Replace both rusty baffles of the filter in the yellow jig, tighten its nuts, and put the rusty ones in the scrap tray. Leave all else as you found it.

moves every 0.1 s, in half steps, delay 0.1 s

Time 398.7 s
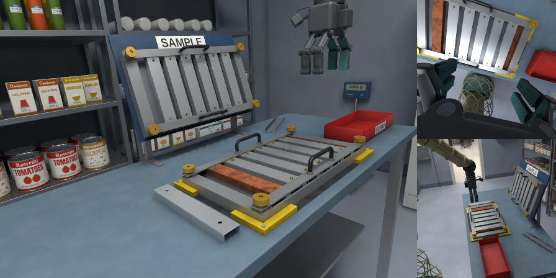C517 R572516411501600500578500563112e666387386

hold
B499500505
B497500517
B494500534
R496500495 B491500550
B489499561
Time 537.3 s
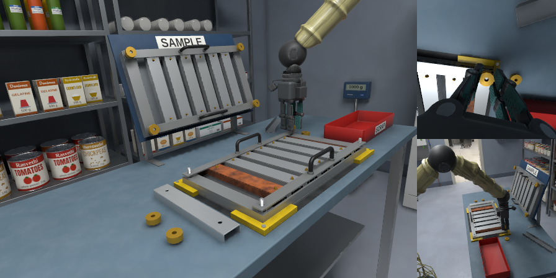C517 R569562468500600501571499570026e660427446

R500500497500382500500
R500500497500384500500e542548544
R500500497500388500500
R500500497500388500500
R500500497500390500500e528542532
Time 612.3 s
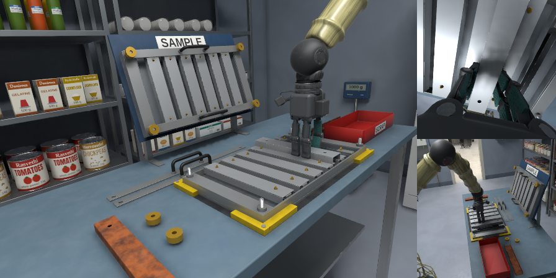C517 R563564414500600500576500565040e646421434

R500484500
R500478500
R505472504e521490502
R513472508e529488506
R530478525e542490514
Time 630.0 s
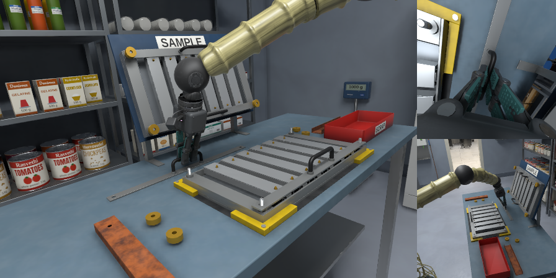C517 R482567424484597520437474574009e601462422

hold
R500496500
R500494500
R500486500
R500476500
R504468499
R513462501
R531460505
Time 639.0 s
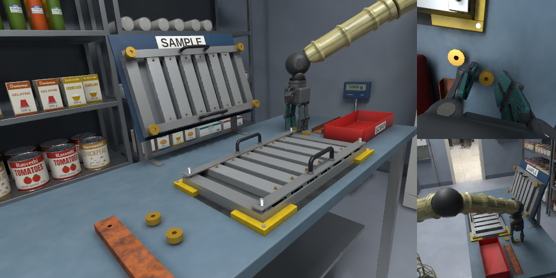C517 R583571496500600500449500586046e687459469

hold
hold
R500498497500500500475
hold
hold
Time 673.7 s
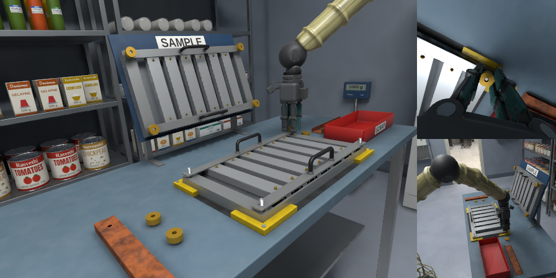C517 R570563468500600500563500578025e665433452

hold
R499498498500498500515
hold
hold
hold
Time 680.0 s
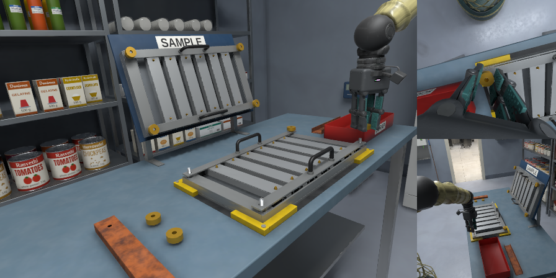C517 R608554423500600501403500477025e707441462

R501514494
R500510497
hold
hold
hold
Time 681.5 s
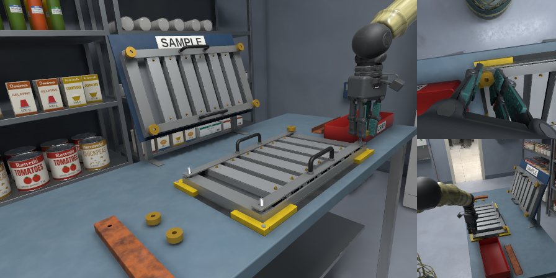C517 R606558426500600500404500472025e705442462

R498508501
R499510498
R499510498
R500512500e499512506
R500512500e499512506
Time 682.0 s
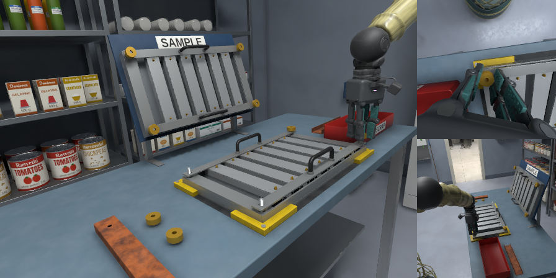C517 R606561426500600500404500472025e703444463

R500510500
R502510499500500500504
R502512499
R500500500
hold
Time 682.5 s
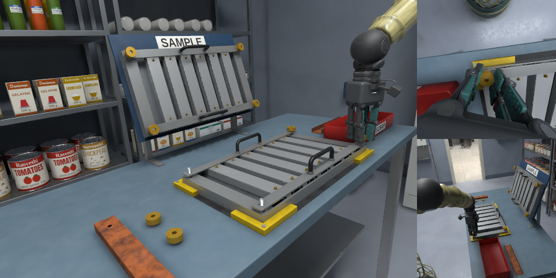C517 R606561426500600500404500472025e703444463

hold
hold
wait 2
R502500499500542500500
R502500499500586500500e491480491
R502500499499604498500
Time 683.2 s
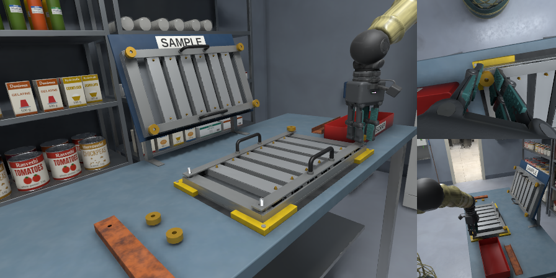C517 R606561426500600500400500492025e702442462

R502500499499606498500e489476488
R502500499500606500500
R502500499500606500500e486470483
R502500499500606500500
R502500499500604500500e483468480
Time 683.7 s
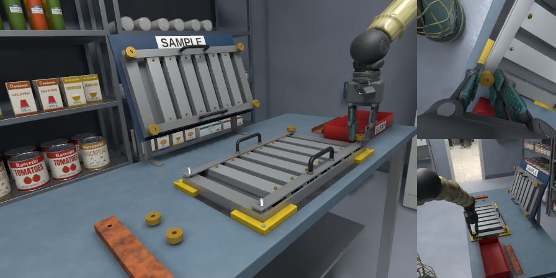C517 R606561426500600500438500579025e699434458

R502500499499606498500
R502500499500608500500e478464476
R502500499500608500500
R502500499499610498500e472458471
R502500499499610498500
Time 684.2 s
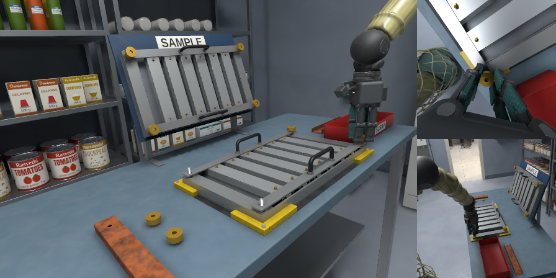C517 R606561426500600500532500595025e692424451

R500500500500610500500e466454460
R502500499500612500500
R500500500500616500500e457448450
R500500500500618500500
R500500500500620500500e443446435
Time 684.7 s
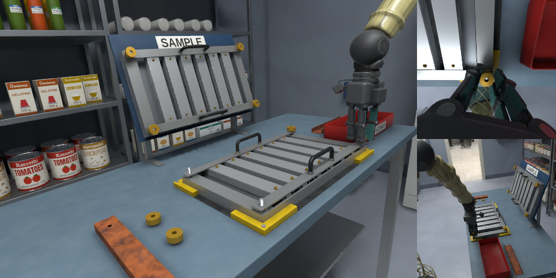C517 R606562426500600500598500519025e681411439

R500498500500622500500
R500498500500622500500e433450425
R500498500500620500500
R500498500502620499500e431462421
R500498500502622499500
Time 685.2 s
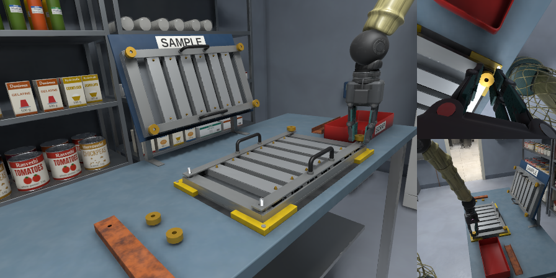C517 R606562426500600499560500420025e664399419

R501498502500602500500
R501498502502552499500
R501498502502494499515
R500498500500438500500
R500500500500398500500e547518555
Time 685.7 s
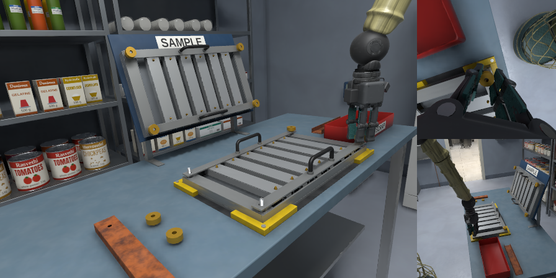C517 R606562426500600500517500402032e660397414

R502500499502382499500e557528570
R500500500502380499500
R500500500502380499500e568542577
R502500499500380500500
R502500499500380500500e565554574
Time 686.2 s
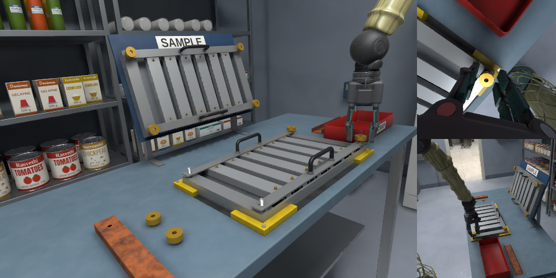C517 R606562426500600501595500470040e676407433

R499500498500380500500e559556568
R499500498502382499500e552556561
R499500498502386499500
R499500498500390500500e540550545
R499500498499390498500e539552544
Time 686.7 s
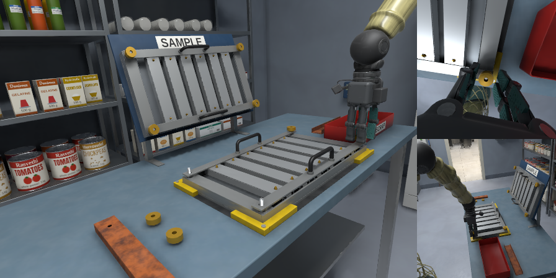C517 R606561426500600501570499571040e690421448

R500500500500390500500
R500500500500392500500e528542532
R500500497500392500500e527542530
R500500497500394500500e520538525
R500500500500394500500e518536522
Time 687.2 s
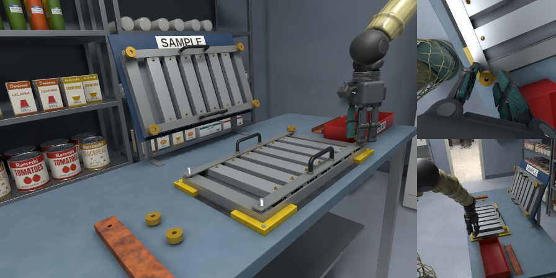C517 R606562426500600500477500597040e697432457

R500500500500394500500e517534520
R499500498500396500500e516532518
R499500498501396502500
R500500500501396502500e515528514
R500498497500396500500e513528515
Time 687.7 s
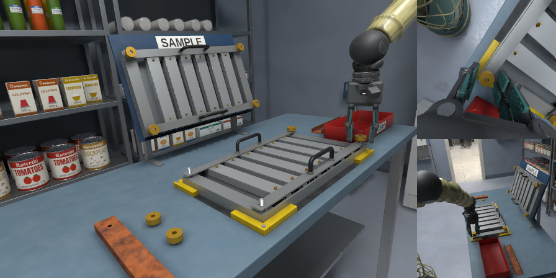C517 R606562427500600500407500536040e702440462

R500500497502396499500
R499500498500422500500e506518508
R500500500500464500500
hold
hold
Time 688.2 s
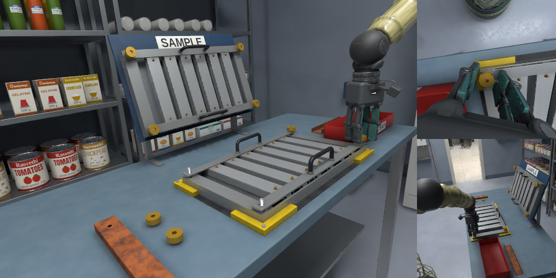C517 R606562427500600500404500472040e703444463

R499500498500500500481
R499498498500502500500
R499498498500510500500
R502500499500546500500e496490495
R502500499500584500500e491482491
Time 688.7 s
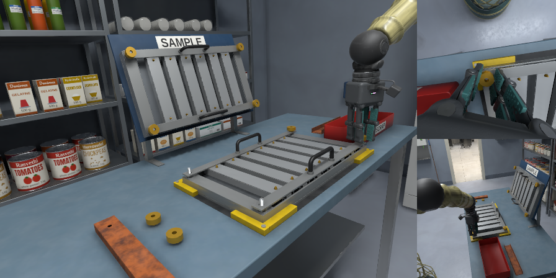C517 R606562426500600500402500479026e703443463

R502500499500602500494e489476488
R502500499500606500500e488474487
R502500499500606500500
R502500499500606500500e486470483
R502500499499606498500
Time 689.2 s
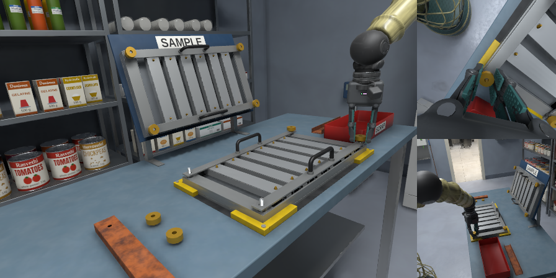C517 R606562426500600500425500567026e699436459

R502500499499606498500e482470481
R502500499500604500500
R502500499500606500500e478464476
R502500499499610498500
R500500500499610498500e471458469
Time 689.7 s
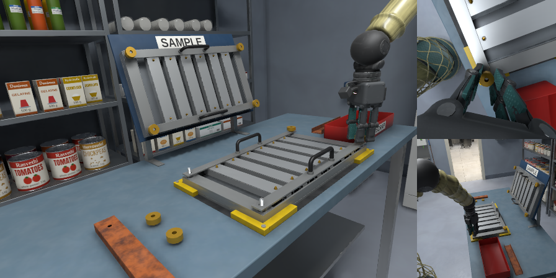C517 R606562426500600500514500599025e694426453

R500500500499610498500e471458467
R500500500500612500500e468456462
R502500499500614500500
R500500500500616500500e454446449
R500500500500618500500
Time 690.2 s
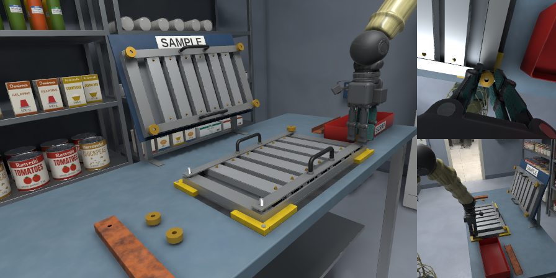C517 R606562426500600500593500538025e684414442

R500498500500620500500e443446435
R500498500500620500500
R500498500500620500500e435452424
R500498500500620500500e432456423
R500498500502620499500e431462421
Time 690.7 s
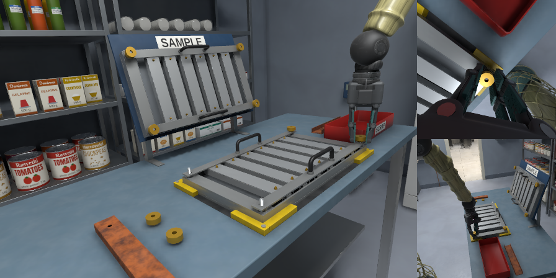C517 R606562426500600500575500434025e668401424

R500498500502622499500
R500498500500598500500
R500498500502548499500
R501498502502488499515
R500498500500432500500
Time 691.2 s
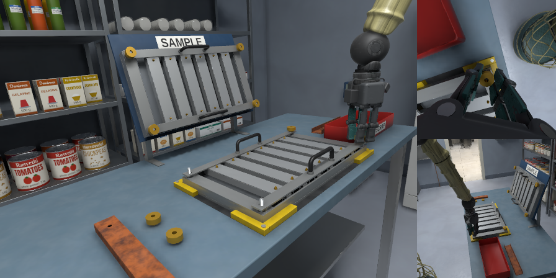C517 R606562426500600500508500400025e657396412

R500498500500396500500e550520560
R502500499502382499500e561530572
R500502500502380499500
R500500500499380498500e566544578
R502500499499380498500e569550579
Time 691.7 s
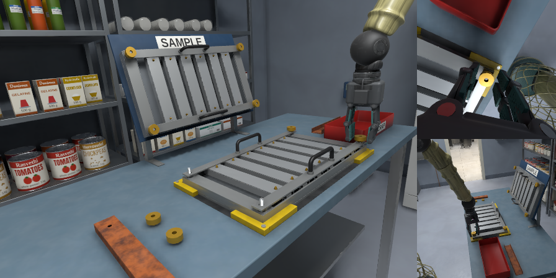C517 R606562426500600500588500452041e673405430

R502500499500380500500e564554572
R499500498500382500500e558556567
R499500498500382500500e552556559
R500500500500386500500e545552552
R500500500500388500500e540550545
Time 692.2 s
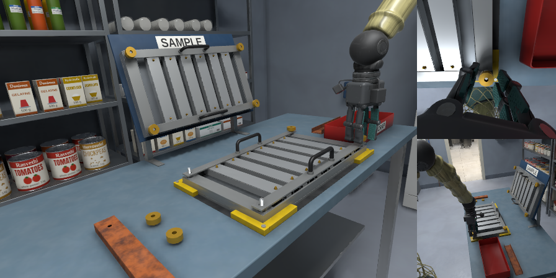C517 R606562426500600500582500557041e688419447

R499500498500390500500e534546540
R500502497500392500500e529544533
R499500498500392500500e527542530
R499500498500392500500
R500500500501394502500e522536524
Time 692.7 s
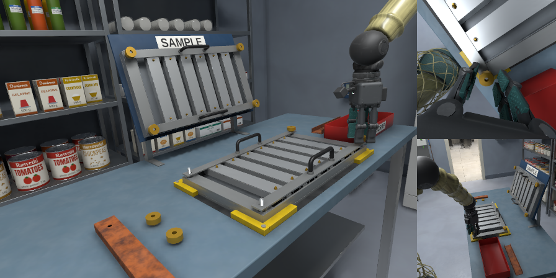C517 R606562426501600500495500600041e696431456

R500500500501396502500e524536522
R500498497500394500500e520534520
R500500497502394499500e516532518
R499500498502396499500
R500500500500396500500e512526513
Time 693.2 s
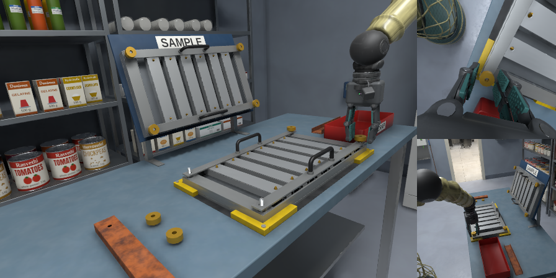C517 R606562426500600500414500551041e701439461

R499498498500396500500e515528514
R502500499500398500500
R500500500500426500500
R499500498500466500500
hold
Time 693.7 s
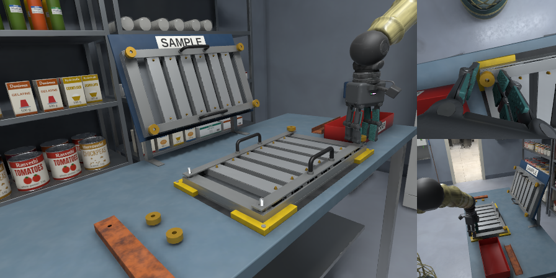C517 R606562427500600500404500473041e703444463

hold
R500498500500504500481
R500498500500512500500e501502502
R500500500500546500500
R502500499500584500500e493484493
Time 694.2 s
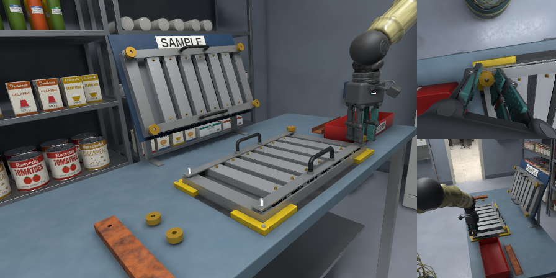C517 R606562426500600500402500479027e703443463

R502500499500602500500
R502500499500606500493e488474487
R502500499500606500504
R502500499500606500500e486472483
R502500499499606498500
